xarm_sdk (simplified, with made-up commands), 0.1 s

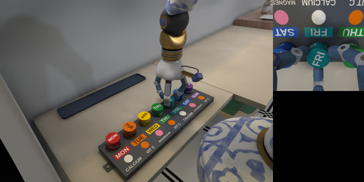R 403 -38 50, 0 0 -100, 51 86 0, 34, tips 0 -25 145, 22 12 145, -21 12 146. Base. Camera 132 347 395, 62 -55 -56, -69 -72 -5
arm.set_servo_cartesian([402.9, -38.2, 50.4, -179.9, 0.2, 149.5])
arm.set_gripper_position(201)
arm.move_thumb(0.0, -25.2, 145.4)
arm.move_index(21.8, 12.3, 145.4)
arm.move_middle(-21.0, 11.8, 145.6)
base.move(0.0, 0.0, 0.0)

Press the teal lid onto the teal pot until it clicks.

arm.set_servo_cartesian([403.0, -38.1, 56.7, -179.9, 0.2, 149.5])
arm.set_gripper_position(112)
arm.move_thumb(0.0, -19.5, 143.2)
arm.move_index(12.6, 7.8, 142.0)
arm.move_middle(-11.7, 6.9, 141.6)
base.move(0.1, 0.1, 0.0)
